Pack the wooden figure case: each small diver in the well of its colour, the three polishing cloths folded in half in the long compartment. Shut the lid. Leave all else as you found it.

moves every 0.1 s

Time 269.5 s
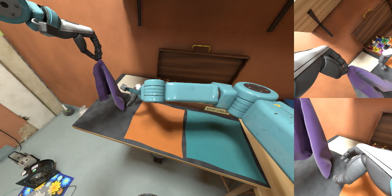C543 R480588341443582508515500599056t515511624i521582626m504582625e576553303 L450537349511597523457526414000t516458622i521445625m505447623e385527273 E497543

R501495501 L499493499500513499500
R501494501500500501500 L499491499500515499500
R501494501 L499491499501516499500
R501494500500500501500 L499490499501516499500
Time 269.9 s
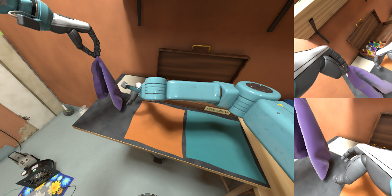C543 R480585341442581508515500599056t515511624i521582626m504582625e577552303 L450534349517596521441527424000t516458622i521445625m505447623e385528274 E497543

R501494500501500501500 L499491499501516499500
R502494501 L499491499500516500500
R502493501500500501500 L499491499500516500500
R501493501 L499490499501516499500
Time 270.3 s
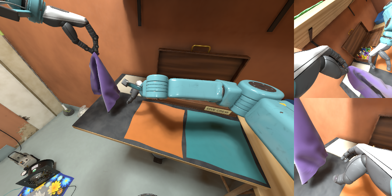C543 R481583341441580509515500599056t515511624i521582626m504582625e578551303 L450530348523596517425528440000t516458622i521445625m505447623e387529276 E497543

R501494500500500501500 L499491499501516499500
R501494500 L499490499501516499500
R501494501500500501500 L500491499500516500500
R501494501500500501500 L500491499500515500500
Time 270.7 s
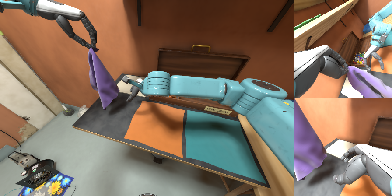C543 R481580341440580509515500599056t515511624i521582626m504582625e578550303 L450526347527595512414530459000t515457622i521445625m505447623e392528281 E497543

R501495501500500501500 L499492499501513499500e512492508
R501496500 L499494499501510499500
R500497500 L499496499500507500500
R500499500 L500498500
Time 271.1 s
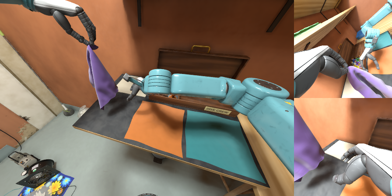C543 R481579342439579509515500599056t515511624i521582626m504582625e579550303 L450524347530595509409531474000t515457622i521445625m505447623e397526284 E497543

L501499501500501500500
L500500500
hold
hold
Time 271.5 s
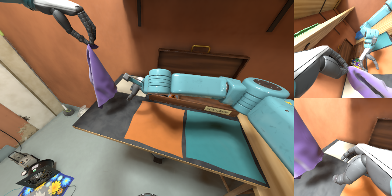C543 R481579342439579509515500599056t515511624i521582626m504582625e579549303 L450523347530595508409531475000t515457622i521445625m505447623e397526284 E497543

hold
hold
hold
hold
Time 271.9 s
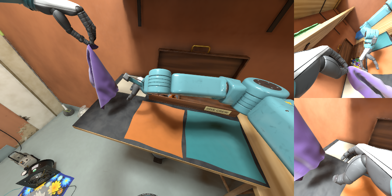C543 R481579342439579509515500599056t515511624i521582626m504582625e579549303 L450523347530595508409531474000t515457622i521445625m505447623e397526284 E497543

hold
hold
hold
hold
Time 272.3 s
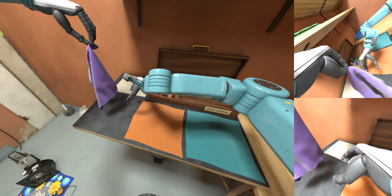C543 R481579342439579509515500599056t515511624i521582626m504582625e579549303 L450523347530595508409531474000t515457622i521445625m505447623e397526284 E497543

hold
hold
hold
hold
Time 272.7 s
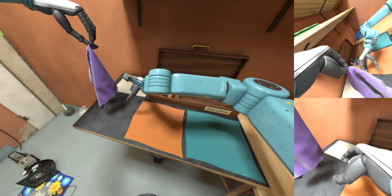C543 R481579342439579509515500599056t515511624i521582626m504582625e579549303 L450523347530595508409531474000t515457622i521445625m505447623e397526284 E497543

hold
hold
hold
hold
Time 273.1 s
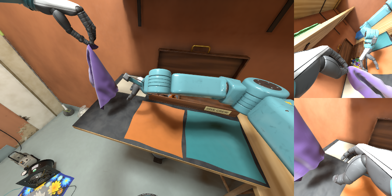C543 R481579342439579509515500599056t515511624i521582626m504582625e579549303 L450523347530595508409531474000t515457622i521445625m505447623e397526284 E497543

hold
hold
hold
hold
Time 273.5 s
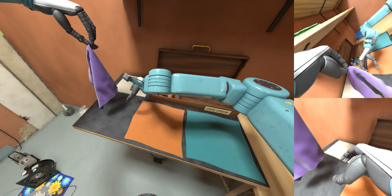C543 R481579342439579509515500599056t515511624i521582626m504582625e579549303 L450523347530595508409531474000t515457622i521445625m505447623e397526284 E497543

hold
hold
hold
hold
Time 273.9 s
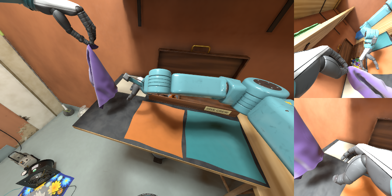C543 R481579342439579509515500599056t515511624i521582626m504582625e579549303 L450523347530595508409531474000t515457622i521445625m505447623e397526284 E497543

R499498501500498501500
R498496503500496501500
R496493506500493500500
R494490507500490500500
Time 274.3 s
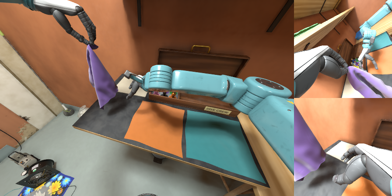C543 R480576343439579504507500600056t515511624i521582626m504582625e579549303 L450523347530595508409531474000t515457622i521445625m505447623e397526284 E497543

R492488508500487500500
R491488508500487500500
R489488508500487500500
R488489507500487500500
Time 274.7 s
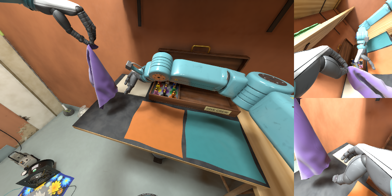C543 R476572346439579493488500599056t515511624i521582626m504582625e578545304 L450523347530595508409531474000t515457622i521445625m505447623e397526284 E497543

R487491507501489500500
R486493507501491500500
R484496505500493500500
R483499503500494500500
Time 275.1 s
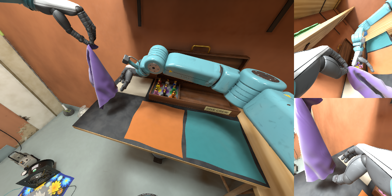C543 R470569348441579485476500597056t515511624i521582626m504582625e573543305 L450523347530595508409531474000t515457622i521445625m505447623e397526284 E497543

R483500500500496500500
R483501497500497501500
R485501496
R487501495500499500500
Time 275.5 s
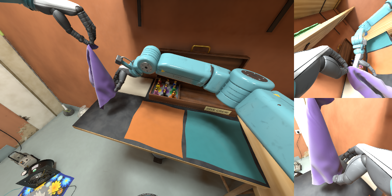C543 R463570347441579483472500596056t515511624i521582626m504582625e567544306 L450523347530595508409531474000t515457622i521445625m505447623e397526284 E497543

R490501496
R493501497
hold
R499500500
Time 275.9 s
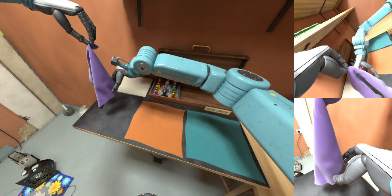C543 R461570346441579483472500596056t515511624i521582626m504582625e564544306 L450523347530595508409531474000t515457622i521445625m505447623e397526284 E497543

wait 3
Rt500504500i500498500m500498500
Rt500505500i500495500m500495500
R499500500t500502500i501500500m500499500
Rt500506500i500497500m500499500
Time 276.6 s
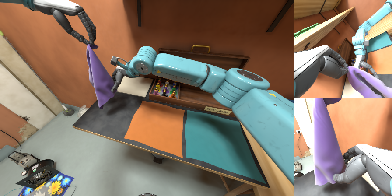C543 R460570346441579483472500596050t515515624i521580626m504579625e564544306 L450523347530595508409531474000t515457622i521445625m505447623e397526284 E497543

Rt500501500i500498500m500498500
Rt500504500i500496500m500498500
R500500499t500500501i500498500
R499500499t500504500i500495500m500495500
